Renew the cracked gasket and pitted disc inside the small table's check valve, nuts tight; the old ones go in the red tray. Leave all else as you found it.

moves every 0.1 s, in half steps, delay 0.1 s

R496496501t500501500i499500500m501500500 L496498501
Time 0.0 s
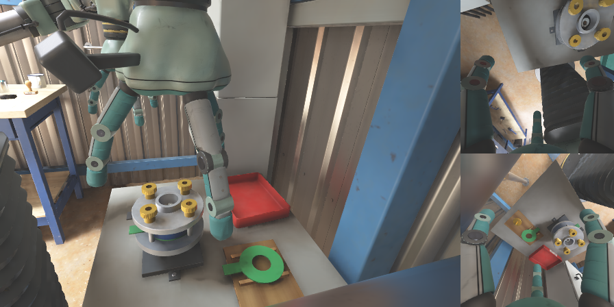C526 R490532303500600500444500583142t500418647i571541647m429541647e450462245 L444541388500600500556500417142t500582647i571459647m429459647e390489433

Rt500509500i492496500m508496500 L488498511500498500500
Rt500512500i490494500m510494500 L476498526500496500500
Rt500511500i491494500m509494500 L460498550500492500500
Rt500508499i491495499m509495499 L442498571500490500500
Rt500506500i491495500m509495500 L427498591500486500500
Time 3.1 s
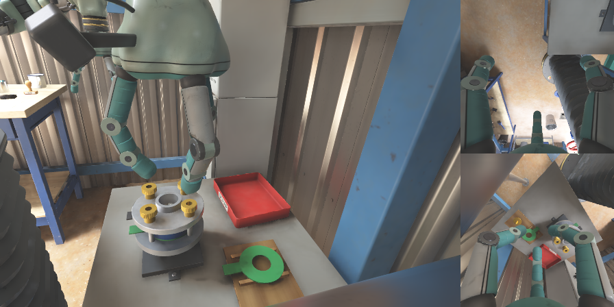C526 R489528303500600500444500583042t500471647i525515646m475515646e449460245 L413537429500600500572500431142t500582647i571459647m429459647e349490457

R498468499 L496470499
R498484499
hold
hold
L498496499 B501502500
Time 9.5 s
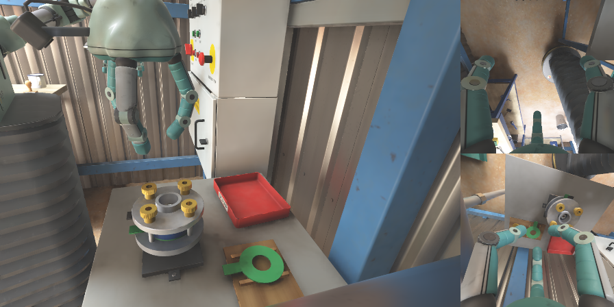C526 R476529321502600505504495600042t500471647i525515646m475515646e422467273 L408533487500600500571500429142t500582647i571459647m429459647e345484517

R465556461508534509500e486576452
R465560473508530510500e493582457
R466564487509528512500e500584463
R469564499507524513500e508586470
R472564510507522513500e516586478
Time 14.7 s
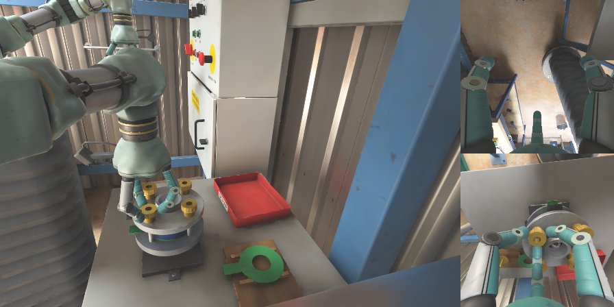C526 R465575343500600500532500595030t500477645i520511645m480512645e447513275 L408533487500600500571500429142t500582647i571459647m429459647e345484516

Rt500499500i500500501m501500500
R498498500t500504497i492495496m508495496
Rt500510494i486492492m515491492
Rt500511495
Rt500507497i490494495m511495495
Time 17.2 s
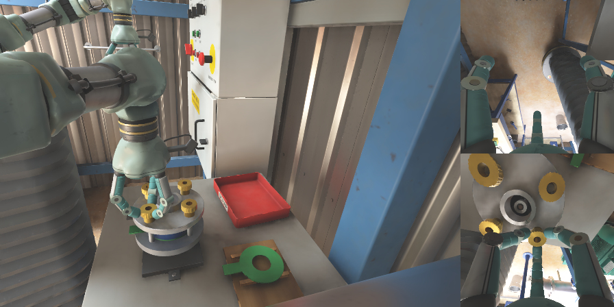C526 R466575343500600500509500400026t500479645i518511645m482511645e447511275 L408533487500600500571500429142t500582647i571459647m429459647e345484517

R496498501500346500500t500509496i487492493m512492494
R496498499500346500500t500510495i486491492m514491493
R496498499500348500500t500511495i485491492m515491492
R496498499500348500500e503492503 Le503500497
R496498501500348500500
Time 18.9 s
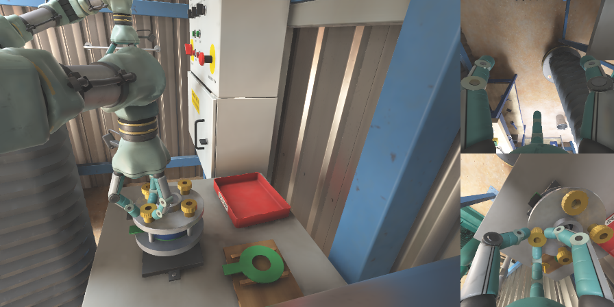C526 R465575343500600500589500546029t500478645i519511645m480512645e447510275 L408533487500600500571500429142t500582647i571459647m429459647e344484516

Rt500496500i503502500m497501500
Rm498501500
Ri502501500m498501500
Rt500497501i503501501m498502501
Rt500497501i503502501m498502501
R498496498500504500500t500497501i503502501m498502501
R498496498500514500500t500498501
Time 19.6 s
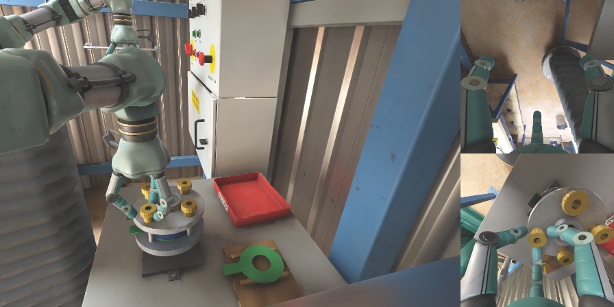C526 R465576343500600500589500546039t500472646i524514646m476514646e447511275 L408533487500600500571500429142t500582647i571459647m429459647e344484516

R498496498500532500500i502501501
R498496500500572500500t500499500m499500500
R498498500500612500500
R498498500500642500500m499500500
R498498500500656500500
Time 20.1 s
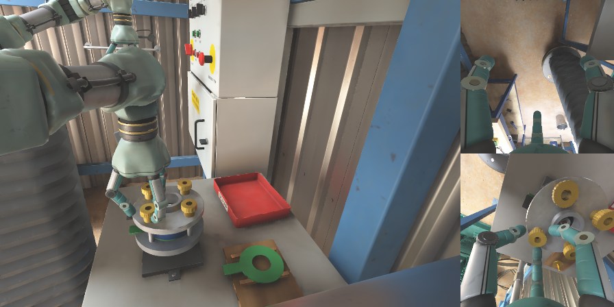C526 R465575343500600500599500515044t500470646i526515647m474515646e446511275 L408533487500600500571500429142t500582647i571459647m429459647e344484516

R498498498500660500500
R498498498500662500500e505496505 Le504502499
R498498498498662500500
R498496500500662500500
R496496501500662500500
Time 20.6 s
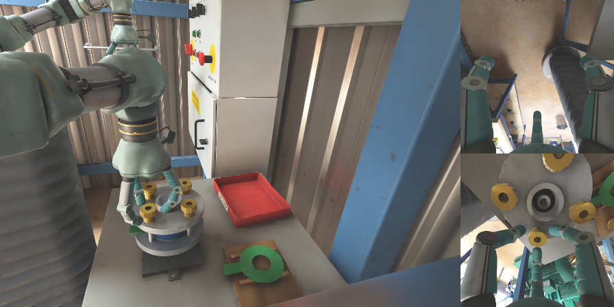C526 R465576342500600500558500419044t500470646i526515647m474515646e446511275 L408533487500600500571500429142t500582647i571459647m429459647e344484516

R496496501500662500500
R496498501500662500500
R498498500500662500500
R498498500500662500500
R498496500498662500500
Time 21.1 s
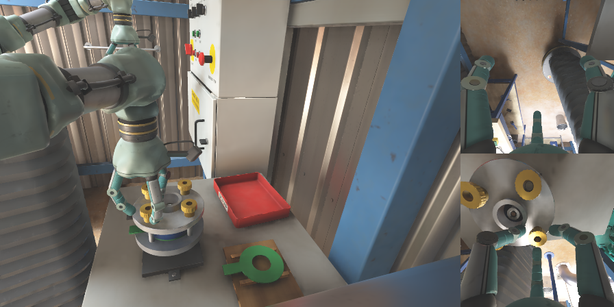C526 R465575343500600500452500412044t500470646i526515647m474515646e446512275 L408533487500600500571500429142t500582647i571459647m429459647e344484516

R498496500498662500500
R498496500500662500500e505496505 Le504502499
R496498501500662500500
R496498499500662500500
R496498499500662500500
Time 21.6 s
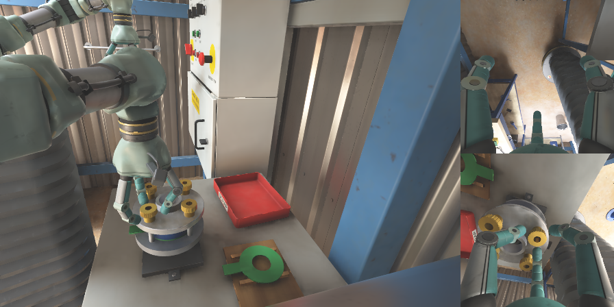C526 R466575343500600500400500505044t500470646i526515647m474515646e446512275 L408533487500600500571500429142t500582647i571459647m429459647e344484516

R498498498500662500500
R498496500500662500500
R498496500500662500500
R498498500498664500500
R498498500500654500500
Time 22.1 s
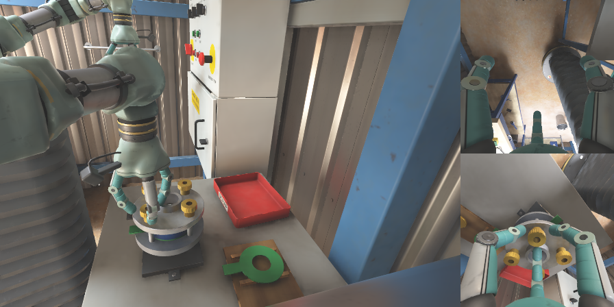C526 R465575342500600500461500592044t500470646i526515647m474515646e446513275 L408533487500600500571500429142t500582647i571459647m429459647e344484516

R498498500500612500500
R498498500500564500500
hold
hold
hold
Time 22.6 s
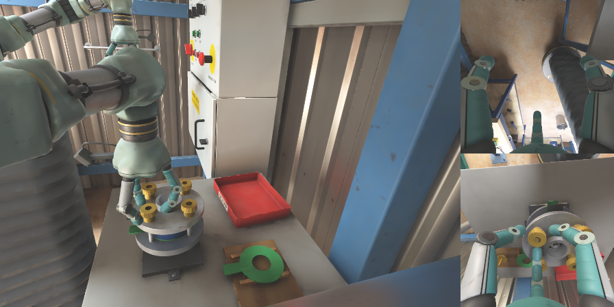C526 R465576343500600500531500595044t500470646i526515647m474515646e446514275 L408533487500600500571500429142t500582647i571459647m429459647e344484516

hold
Rt500508500i493495500m507496500
Rt500511500i490494500m510495500
Rt500504500i497498499m502499500
Rt500504498i493496497m507496497
Rt500509496i487493494m513493494
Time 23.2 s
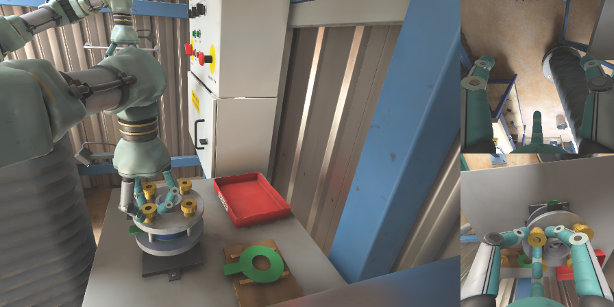C526 R466576343500600500532500595029t500477647i520511647m480512647e447514275 L408533487500600500571500429142t500582647i571459647m429459647e344484516

Rt500515493i481489490m520489490
Rt500509497i488493495m512493495
R496496501500498500500
R496496501500490500500t500509497
R496496501500480500500e503492503 Le502500500
R496496499500450500500
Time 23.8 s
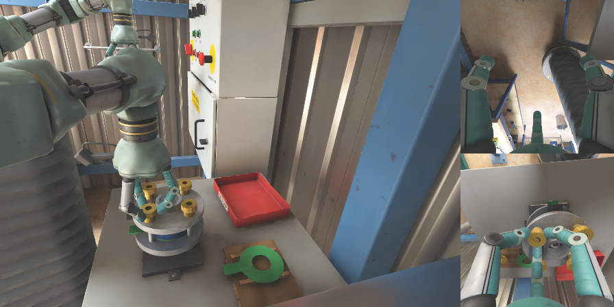C526 R465576343500600500529500596026t500479646i518510646m481510646e447514275 L408533487500600500571500429142t500582647i571459647m429459647e344484516

R498496500500408500500
R498496500500372500500
R498496500500350500500
R498496500500342500500
R498496500502338500500t500510496i488492494m514494494
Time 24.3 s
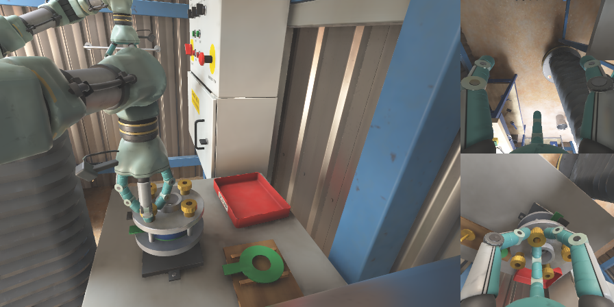C526 R465576342500600500459500591026t500479646i517510646m481510646e447513275 L408533487500600500571500429142t500582647i571459647m429459647e344484516

R498496500502338500500t500511495i486491492m516493492
R496496501502338500500t500513494i485490491m518492491e501494504
R496496501500338498500i484489491m518491491
R496496501500338498500t500513494
R496496501500338500500
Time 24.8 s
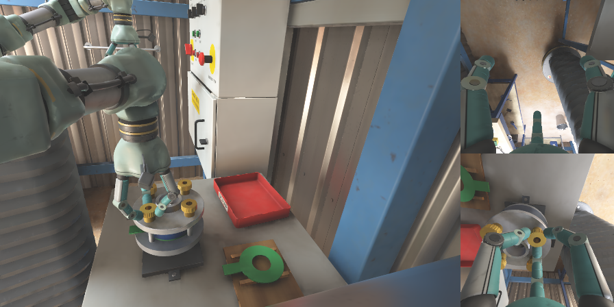C526 R466576342500600500400500503025t500479646i518510646m482510646e446512275 L408533487500600500571500429142t500582647i571459647m429459647e344484516

R496496501500338500500
R496496501500336500500
R496496501500336500500
R496496501500336500500e503492503 Le503500497
R496496501500338500500
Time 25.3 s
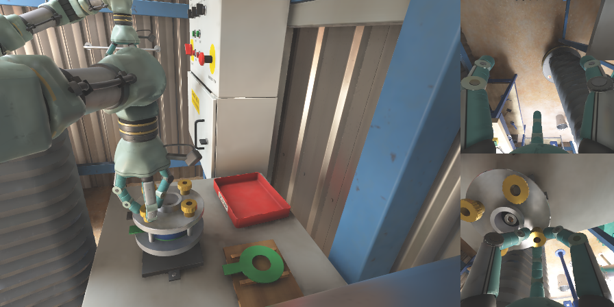C526 R466575342500600500454500411025t500479646i518510646m482510646e447512275 L408533487500600500571500429142t500582647i571459647m429459647e344484516

R496496501500338500500
R496496501500338500500
R496496501500338500500
R496496501500338500500
R496496501500338500500
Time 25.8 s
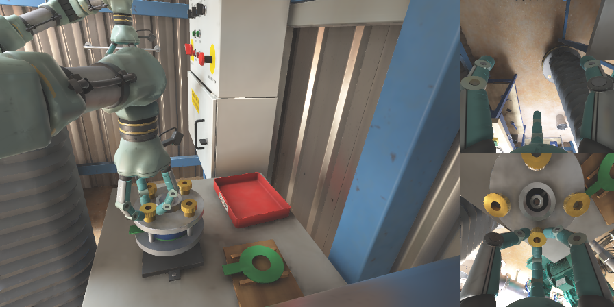C526 R466575343500600500560500420025t500479646i518510646m482510646e447511275 L408533487500600500571500429142t500582647i571459647m429459647e344483516

R496496501500338500500e503492505
R496496501500338500500 Le504506501
R496496501500338500500
R496496499500364500500
R496496499500412500500
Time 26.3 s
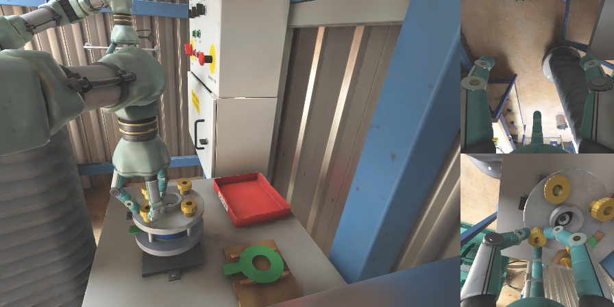C526 R466575343500600500598500519025t500479646i518510646m482510646e446511275 L408533487500600500571500429142t500582647i571459647m429459647e344484516

R496496499500456500500
hold
hold
hold
hold
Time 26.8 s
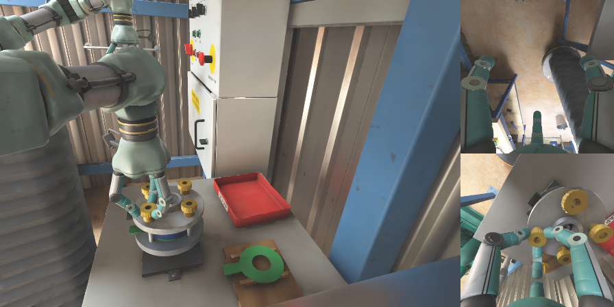C526 R466575343500600500589500546025t500479646i518510646m482510646e446511275 L408533487500600500571500429142t500582647i571459647m429459647e344484516

Rt500510496i487492493m513493493
R496496501500504500500t500503499i495497498m505497498
R496496501500516500500t500499500i501500500m499500500
R496496501500534500500t500498500i502501500m499501500e503492505
R498498500500574500500t500497500i503501500m498501500
R498498500500612500500t500497500i502501500m498501500
R498498500500642500500t500498500
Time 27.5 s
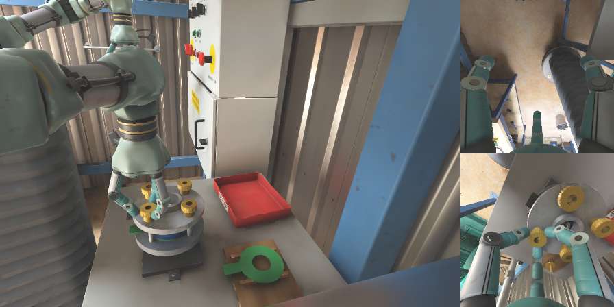C526 R465575343500600500595500531031t500477646i520511646m480513646e446511275 L408533487500600500571500429142t500582647i571459647m429459647e344484516

R498496498500654500500i502501500m498500500
R498496498500660500500t500499500i502502500m498500500
R498496498500662500500t500498500
R498496500500662500500m499501500
R498496500500662500500e503498505
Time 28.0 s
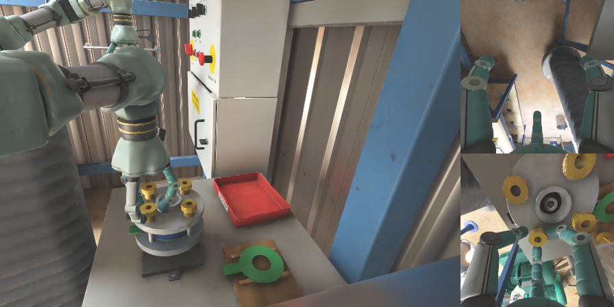C526 R465575342500600500575500434036t500474646i523513646m477513646e446511275 L408533487500600500571500429142t500582647i571459647m429459647e344484516

R498498500500662500500
R498498500500662500500i501500500
R496498501500662500500
R496496501500662500500
R496496501500662500500
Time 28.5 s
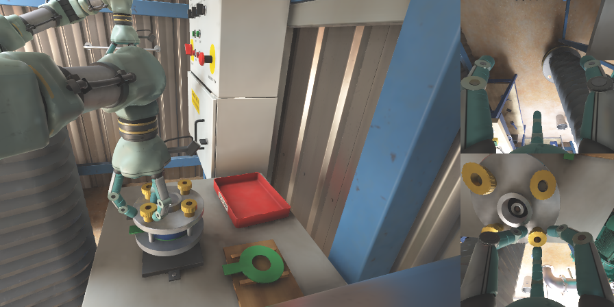C526 R466575343500600500473500404038t500473646i524514646m476514646e446512275 L408533487500600500571500429142t500582647i571459647m429459647e345484516

R498496500498662500500
R498496500498662500500e503498505
R498496500500662500500
R498498500500664500500
R496498499500664500500
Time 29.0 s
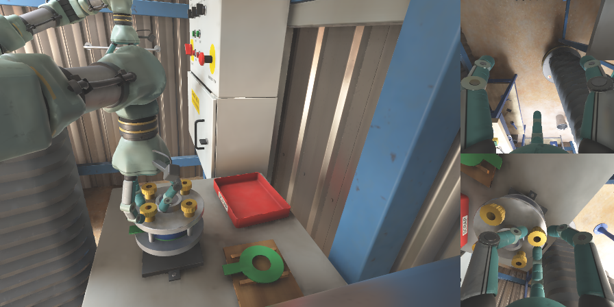C526 R466575343500600500402500482038t500473646i524514646m476514646e447512275 L408533487500600500571500429142t500582647i571459647m429459647e345484517

R496498499500662500500
R498496500500662500500
R498496500500662500500
R498496500500662500500e505496505 Le503500497
R498496500500662500500
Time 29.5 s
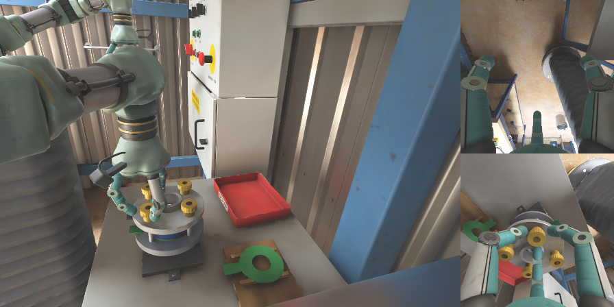C526 R465575343500600500442500581038t500473646i524514646m476514646e446513275 L408533487500600500571500429142t500582647i571459647m429459647e345484517

R498496500500654500500
R496496501500612500500
R496498501500564500500
hold
hold
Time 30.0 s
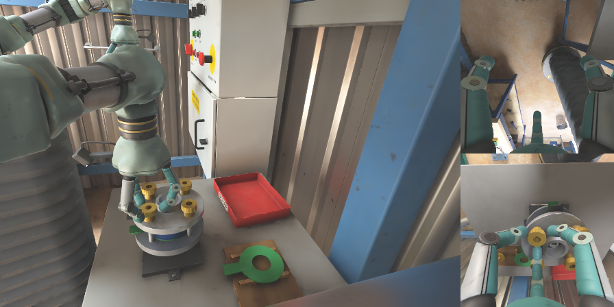C526 R465575343500600500529500596038t500473646i524514646m476514646e446513275 L408533487500600500571500429142t500582647i571459647m429459647e344484516

hold
hold
R498496498500498500500t500507500i496498500m504498500
R498496498500494500500t500508500
R498496498500486500500t500503500m504498500
R498498500500470500500t500499500i496498500m504497500
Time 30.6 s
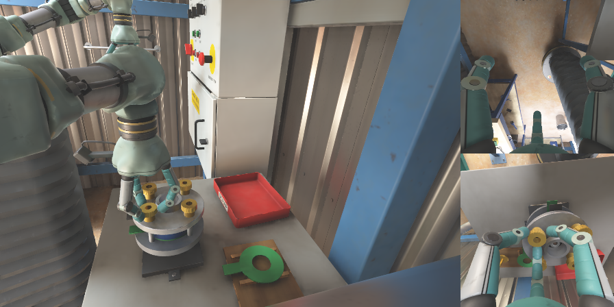C526 R465575343500600500531500595032t500478646i522512646m479513647e446513275 L408533487500600500571500429142t500582647i571459647m429459647e344484516

R498498500500430500500t500498500i496498500m499500500
R498498500500388500500
R496498501500358500500t500503499i496498498m506497498
R498496500500344500500t500509496i490494494m514493494
R498496500500340498500t500515494i484490490m520489490
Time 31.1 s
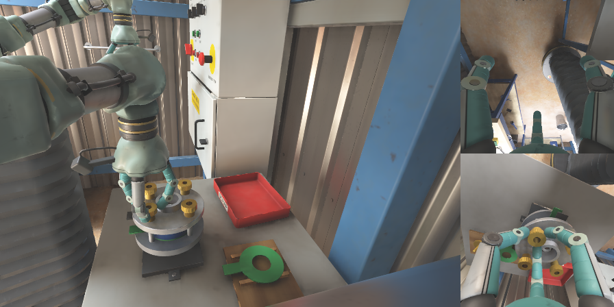C526 R465575343500600500480500598029t500477646i518511647m479511647e446513275 L408533487500600500571500429142t500582647i571459647m429459647e344484516

R498496500500338498500t500513495i486490492m517491491e505492503 Le504500499
R498496500500338500500t500514494i484489491m518490490
R498496500500338500500
R498496500500338500500i484490491
R496496501500338500500
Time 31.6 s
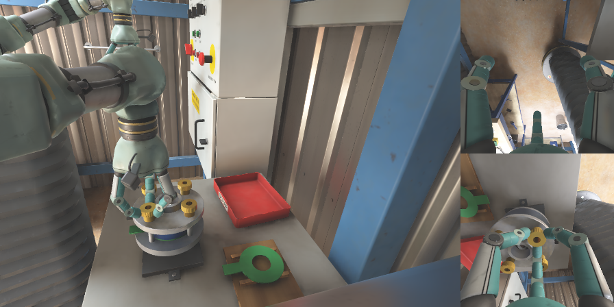C526 R465575342500600500403500525026t500479646i517510645m482510646e447512275 L408533487500600500571500429142t500582647i571459647m429459647e344484516

R496496501500338500500
R496496501500338500500
R496496501500338500500e503492503
R496496501500336500500 Le504506501
R496496501500336500500
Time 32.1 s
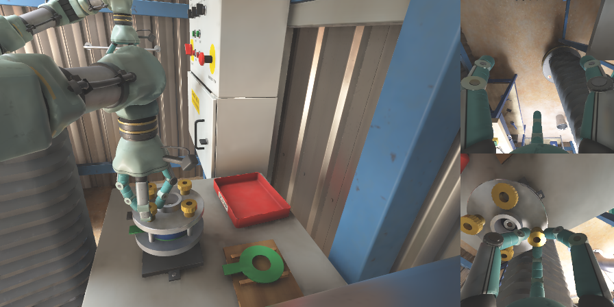C526 R466575342500600500435500424025t500479646i517510645m482510646e447512275 L408533487500600500571500429142t500582647i571459647m429459647e344484516

R496496501500336500500e503494503 Le504506499
R496496501500338500500
R496496501500338500500
R496496501500338500500
R496496501500338500500
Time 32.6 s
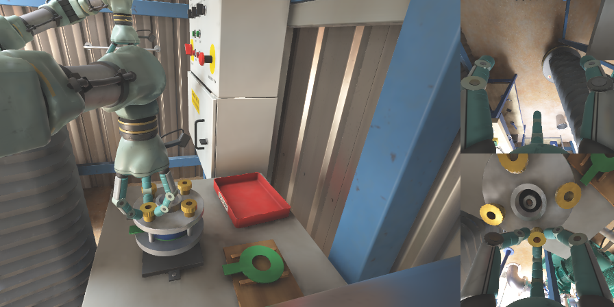C526 R466575342500600500541500409025t500479646i517511645m482511646e446511275 L408533487500600500571500429142t500582647i571459647m429459647e344484516

R496496501500338500500
R496496501500338500500
R496496501500338500500e503492505
R496498501500346500500
R496498499500386500500
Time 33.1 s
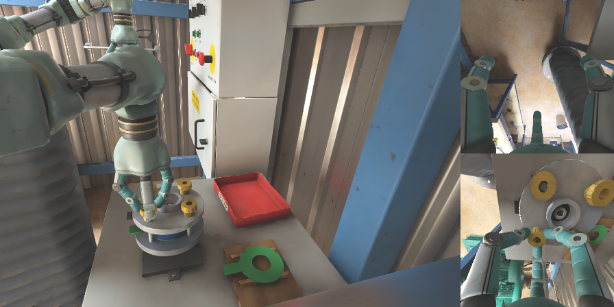C526 R466575343500600500600500497025t500479646i517511645m482511646e446511275 L408533487500600500571500429142t500582647i571459647m429459647e344484516

hold
Rt500512495i486491493m515491492
Rt500513494i484490491m517489491
hold
Ri484489491
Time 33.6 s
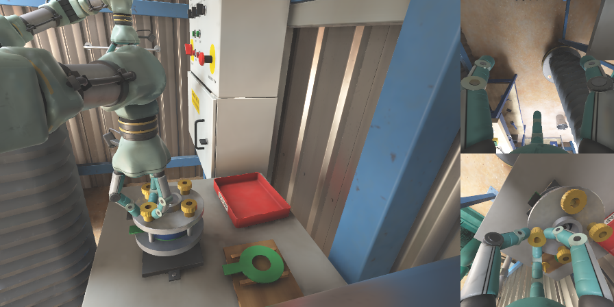C526 R466575343500600500589500546025t500479646i517511645m482511646e446510275 L408533487500600500571500429142t500582647i571459647m429459647e344484517

Rt500507497i492494496m509495496
Rt500500501i500499500m501500500
R496498501500508500500t500498500i501501500m499501500
R496498501500520500500t500497500i502501500m498501500
R496498501500552500500t500497500i502501500m498501500
R498498500500594500500t500498500
R498496500500630500500
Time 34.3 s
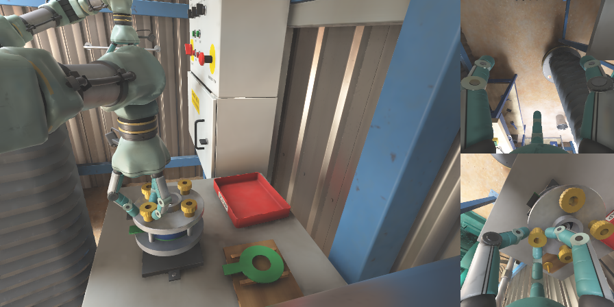C526 R465575343500600500593500536032t500476646i520512646m479513646e446511275 L408533487500600500571500429142t500582647i571459647m429459647e344484517

R498496500500650500500t500499500i502501500m498500500
R498496498500658500500t500499500
R498498498500660500500t500498500i502501500e503496503 Le504502499
R498498498500662500500i502500500m499501500
R498496500500662500500t500499501i502500501
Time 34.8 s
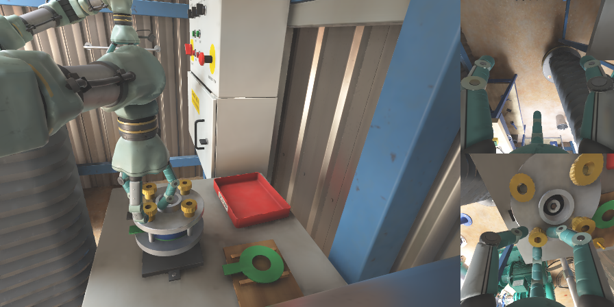C526 R465575342500600500582500443036t500474646i522514646m477513646e446511275 L408533487500600500571500429142t500582647i571459647m429459647e345484516

R498496500498662500500t500499501
R498496500498662500500m499500500
R498498500500662500500
R496498501500662500500
R496498501500662500500
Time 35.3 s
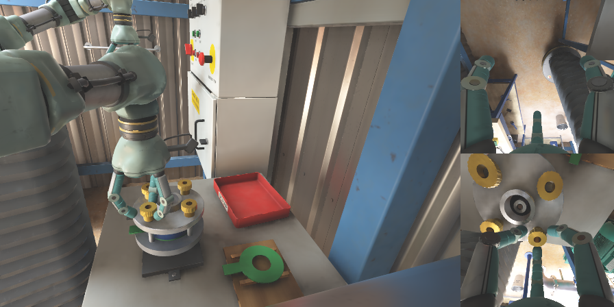C526 R466575343500600500484500401039t500473647i524514647m476514646e447511275 L408533487500600500571500429142t500582647i571459647m429459647e345484516

R498496500500662500500
R498496500500662500500
R498498498498664500500e503498505
R496498501498664500500
R498496500498662500500
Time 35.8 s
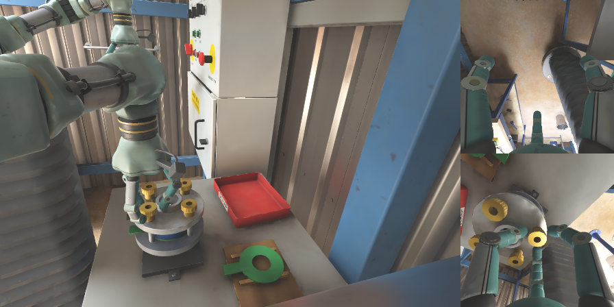C526 R465575343500600500404500472039t500473647i524514647m476513646e446512275 L408533487500600500571500429142t500582647i571459647m429459647e345484516

R496496501500662498500
R498496500500662498500
R496498499500662500500
R498498500500662500500
R498498500500662500500
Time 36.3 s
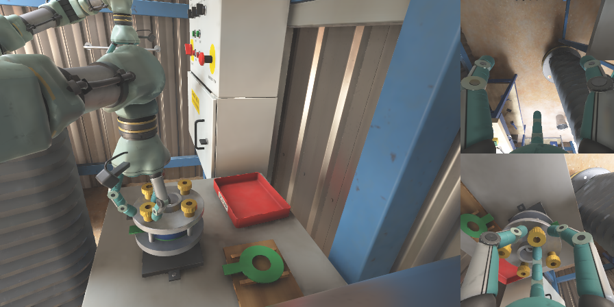C526 R465575343500600500433500574039t500473647i524514647m476513646e446513275 L408533487500600500571500429142t500582647i571459647m429459647e345484517

R498498500500662500500e503496503 Le503500497
R498498500500636500500
R498496500500588500500
hold
hold
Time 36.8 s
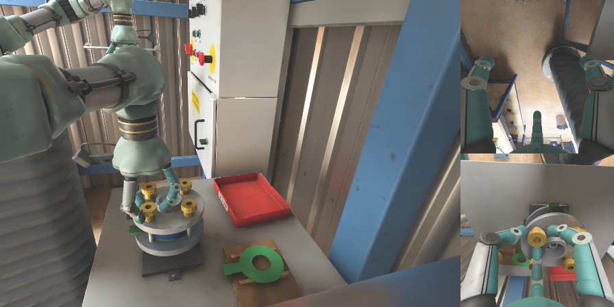C526 R466575343500600500526500597039t500473647i524514647m476513646e447513275 L408533487500600500571500429142t500582647i571459647m429459647e344484516

hold
hold
Rt500505500i496498500m504498500
R498498500500494500500i495497500
R498498500500484500500t500506500i495497500m504498500
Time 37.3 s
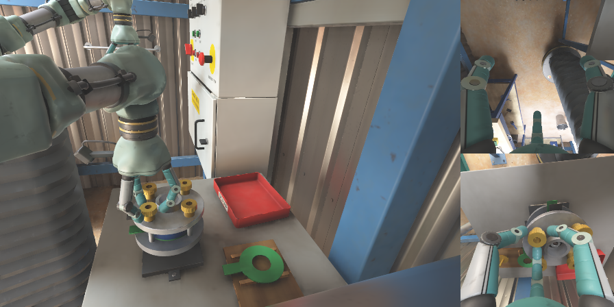C526 R465575343500600500532500595035t500475647i522513647m477513647e447513275 L408533487500600500571500429142t500582647i571459647m429459647e344484516

R498498500500468500500t500505500i495497500m504498500
R496496501500430500500t500501500m504498500
R496496501500390498500t500504498i496498498m504498498
R498496500500358500500t500510496i489493494m511495495
R498496500500344500500t500515493i483489490m517491491
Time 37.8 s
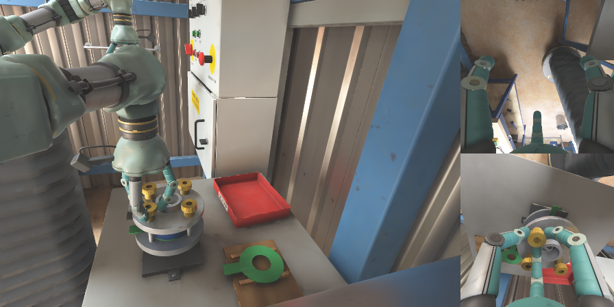C526 R465575343500600500490500600027t500478647i518511647m480510647e447513275 L408533487500600500571500429142t500582647i571459647m429459647e344484516

R498496500500340500500t500517492i482488489m519491490
R496496501502338500500
R496496501502338500500t500515493
R496494501500338500500e501492504
R496494501500338500500
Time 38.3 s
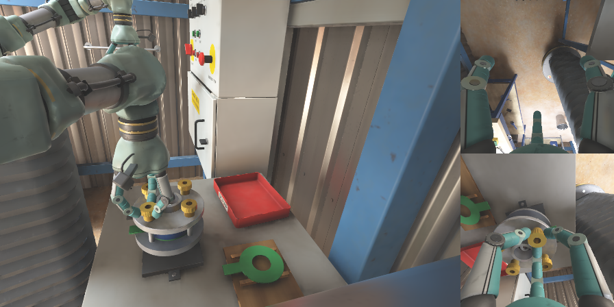C526 R466575342500600500407500536025t500479646i517510646m481510646e446513275 L408533487500600500571500429142t500582647i571459647m429459647e344484516

R496494501500338500500
R496496501500336500500
R496496501500336500500
R496496501500338500500
R494496501500338500500
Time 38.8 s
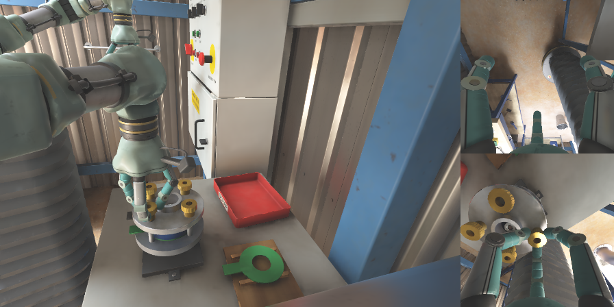C526 R466575342500600500428500431025t500479646i517510646m481510646e447512275 L408533487500600500571500429142t500582647i571459647m429459647e344484517

R494496501500338500500e503492503 Le503500497
R494494501500338500500
R496494501500338500500
R496496499500338500500
R496496499500336500500
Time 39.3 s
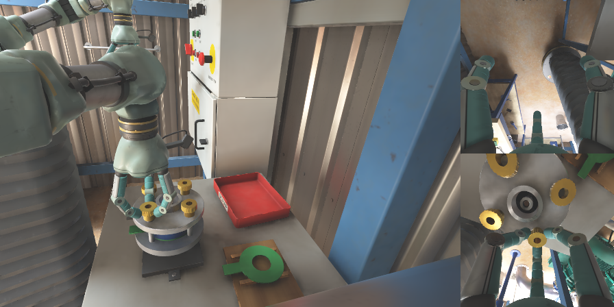C526 R466575343500600500530500405025t500480646i517510646m482511646e447511275 L408533487500600500571500429142t500582647i571459647m429459647e344484516

R496496499500336500500
R496496499500338500500
R496496499500338500500e502490508
R496496499500338500500
R496494499500346500500i483487489
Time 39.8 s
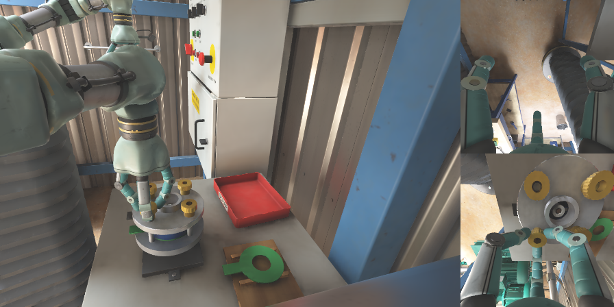C526 R466575343500600500599500486025t500480646i517511646m482511646e446511275 L408533487500600500571500429142t500582647i571459647m429459647e344484516

R496496501500388500500
R496496501500436500500
hold
hold
hold
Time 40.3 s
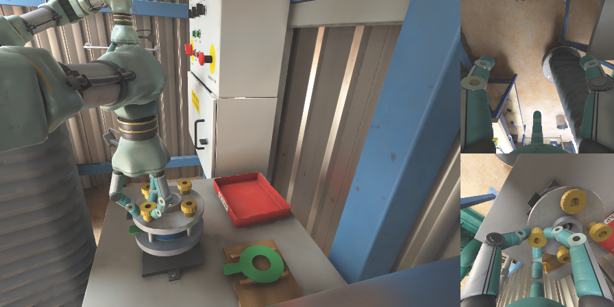C526 R465575343500600500589500545025t500480646i517510646m482511646e446510275 L408533487500600500571500429142t500582647i571459647m429459647e344483516

hold
Rt500508497i491493496m509495496
R498496498500502500500t500501500i499500500m501500500
R498496498500514500500t500498500i501501500m499501500
R498496500500532500500t500497500i502501500m498501500
R498496500500570500500t500496499i503501499m497501499
R498496500500608500500t500496500i504502500m496502500
